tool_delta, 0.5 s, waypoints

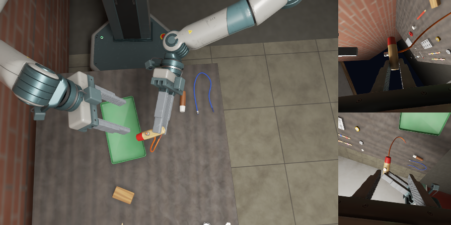R -116 778 205, 54 84 -2, -19 15 97, 74. L -16 849 184, -18 17 -97, 42 90 8, 24. Camera 2003, 1 96 27, 100 -1 0

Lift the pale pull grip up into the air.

R489485510507496517494 L504465486511512525497
